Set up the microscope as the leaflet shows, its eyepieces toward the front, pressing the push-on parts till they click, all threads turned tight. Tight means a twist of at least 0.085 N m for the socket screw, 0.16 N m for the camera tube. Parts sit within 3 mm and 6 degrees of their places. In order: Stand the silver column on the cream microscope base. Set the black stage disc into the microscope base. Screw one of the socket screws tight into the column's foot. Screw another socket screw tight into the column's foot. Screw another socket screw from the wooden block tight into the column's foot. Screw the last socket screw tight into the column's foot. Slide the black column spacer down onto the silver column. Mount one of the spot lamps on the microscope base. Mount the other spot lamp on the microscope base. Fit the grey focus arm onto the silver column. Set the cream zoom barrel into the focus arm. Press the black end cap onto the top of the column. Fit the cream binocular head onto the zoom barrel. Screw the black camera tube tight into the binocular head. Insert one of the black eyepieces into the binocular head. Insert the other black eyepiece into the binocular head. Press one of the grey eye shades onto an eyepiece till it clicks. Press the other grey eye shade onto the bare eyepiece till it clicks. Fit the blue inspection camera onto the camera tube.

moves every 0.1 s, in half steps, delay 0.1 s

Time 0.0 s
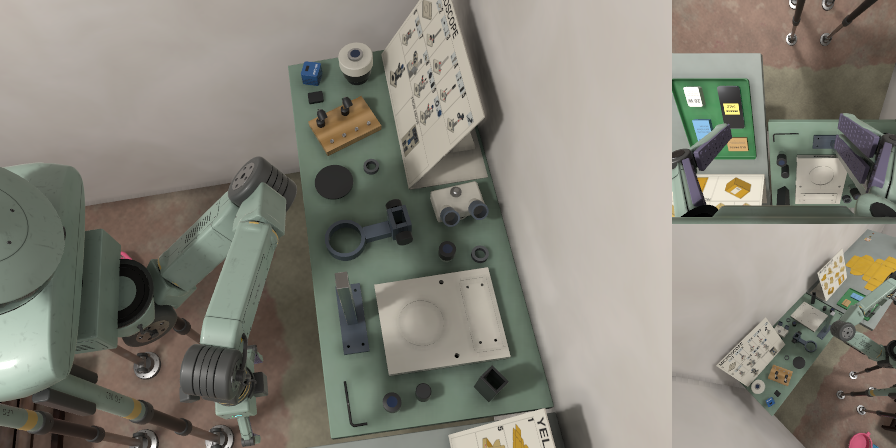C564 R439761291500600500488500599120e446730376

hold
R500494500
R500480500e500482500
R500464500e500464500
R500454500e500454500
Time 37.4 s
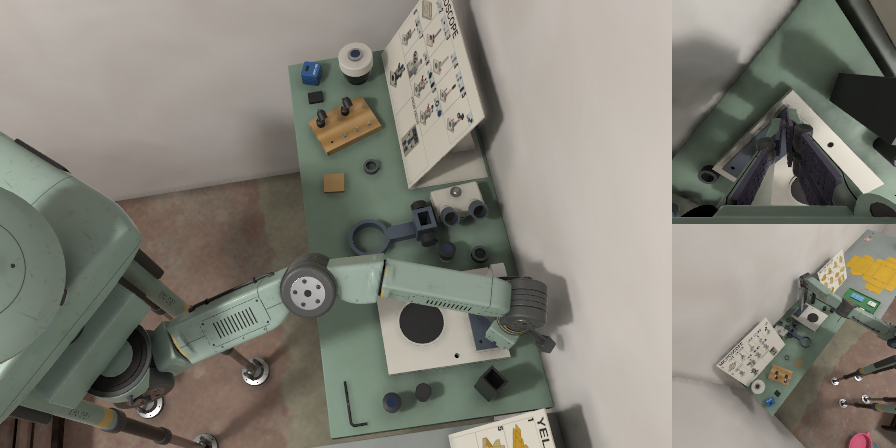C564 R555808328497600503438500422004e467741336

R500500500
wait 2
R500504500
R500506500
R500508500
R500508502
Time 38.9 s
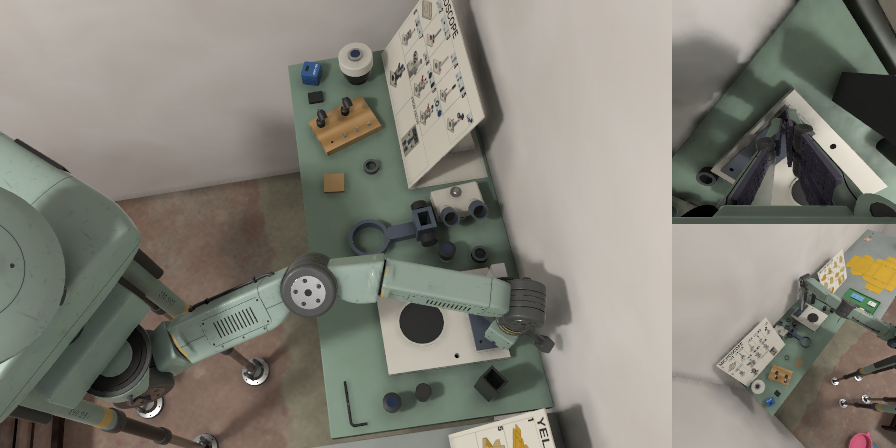C564 R555809328497600503435501424004e467741336

R500502498506538500500
R500502498506538502500
R500502498506538502500
R500500498506542502500
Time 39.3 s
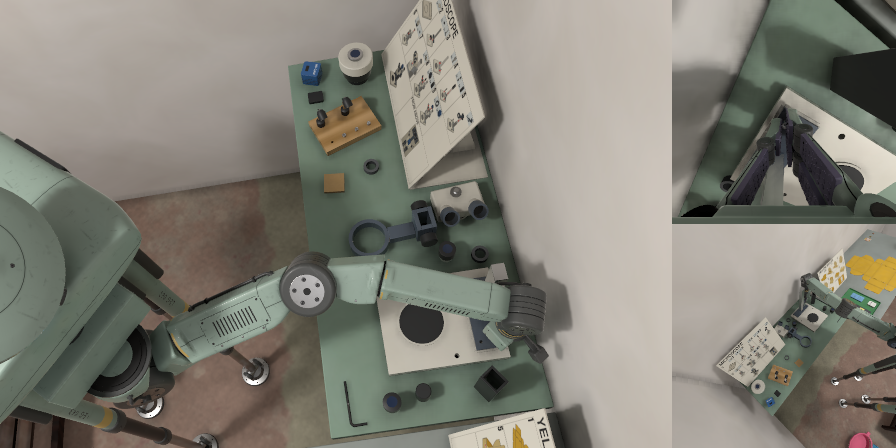C564 R555809328498600508417503444004e467740336

R500500498502568504500
R500500498500596508500
R500502498501610510500
R500502498501614512500
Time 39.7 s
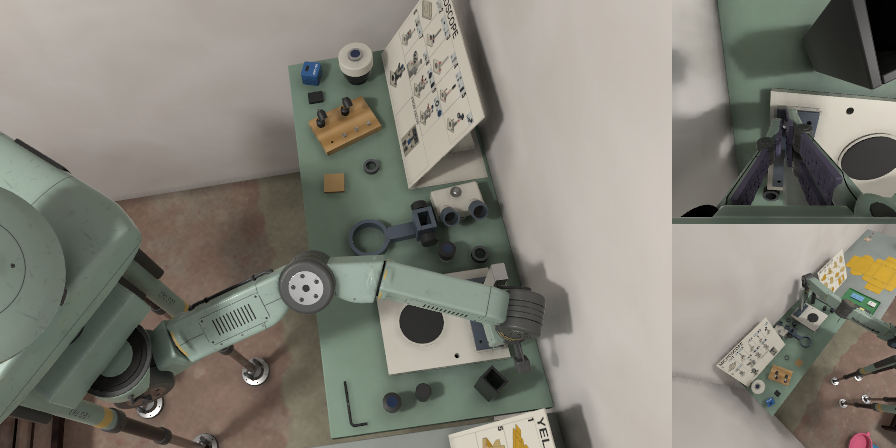C564 R555809327500600509400500501004e466741337

R500502498501612512500
R500502498499612512500
R498502498499612512500
R498502498499614512500
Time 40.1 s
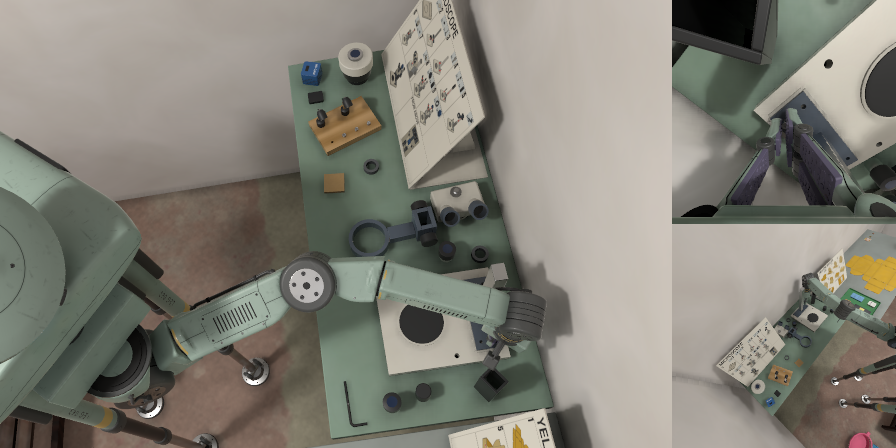C564 R554809327499600510438492578004e466743338

R498502498499614512500
R498502498499606510512
R498502500498570508500
hold
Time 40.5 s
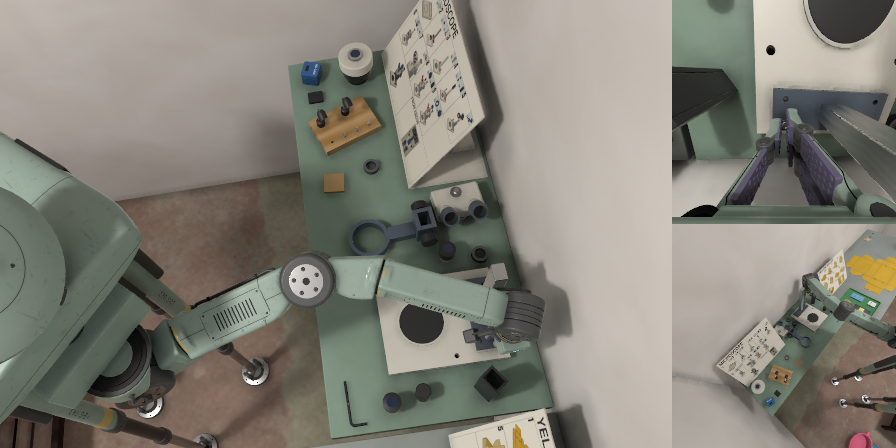C564 R554810327499600509493491599011e466744340

R500500500500504502500
hold
hold
hold
R502500500500486498500
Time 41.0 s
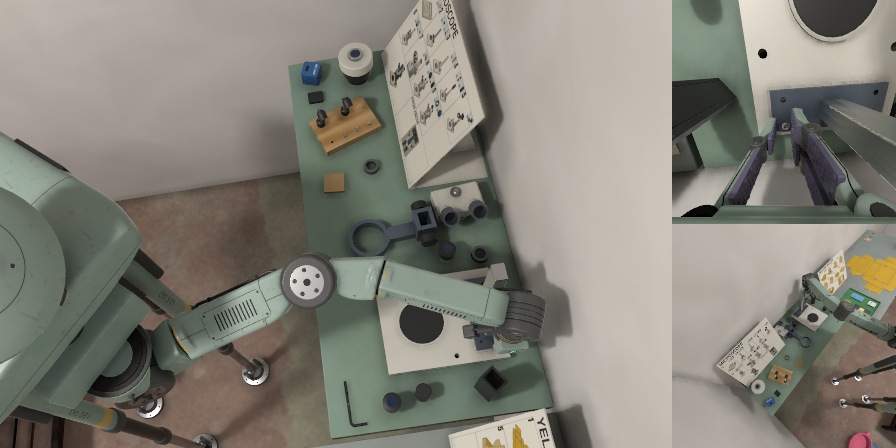C564 R554810327499600509495491599018e466744339

R502500502500474496500
R502500502500466496500
R502502502500466498500
R502502500502466498500
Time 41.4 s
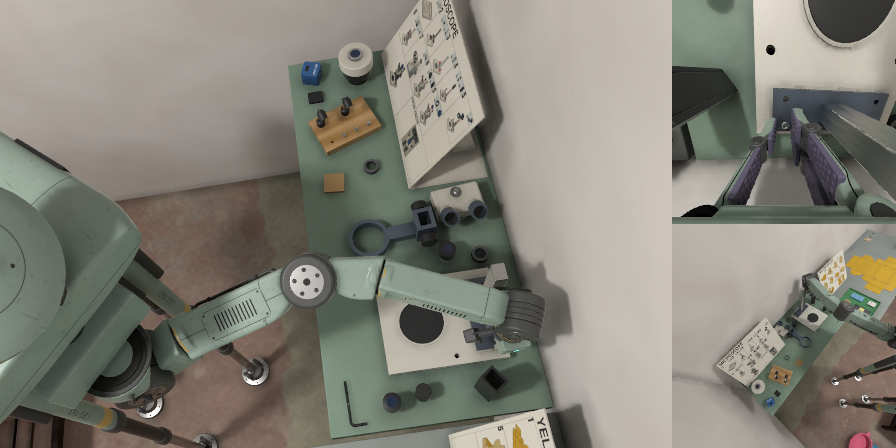C564 R554810327499600509476491597018e467744339

R500502500502462496500
R500500502502438494500
R502500502500412492500e498492494
R502500500499402490500
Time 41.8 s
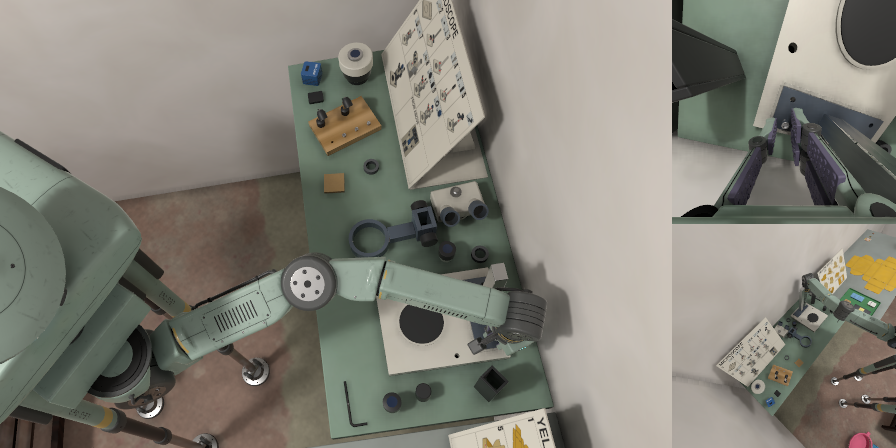C564 R555810327499600509436492576018e467744338

R502498502501398490500
R500498504501398490500
R500500502501396490500
R500500502501398490500
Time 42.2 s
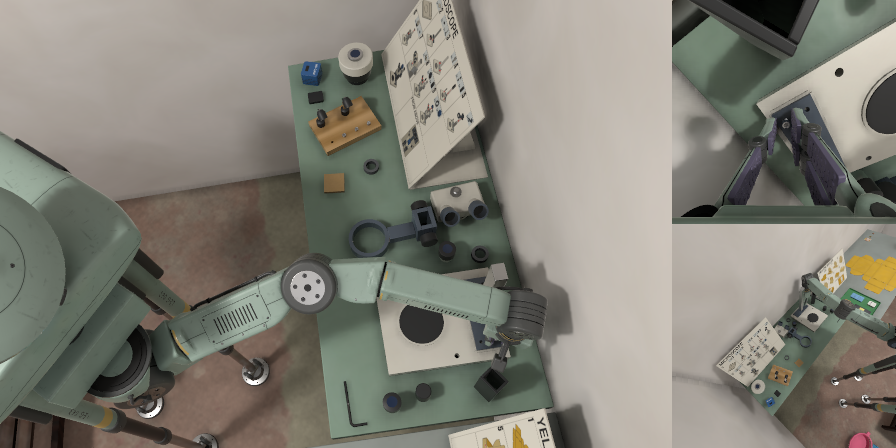C564 R555810328499600510401498513018e467742337

R500500502501398490500
R500500502499398490500
R500500500499404490500
R500498500500438494500
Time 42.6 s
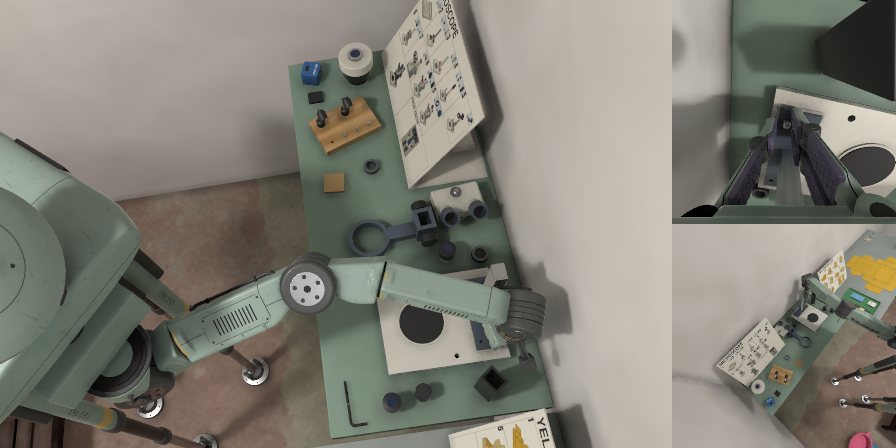C564 R555810328499600509413504452018e466741337

R498500500500474498500
R500500500
hold
R500500500
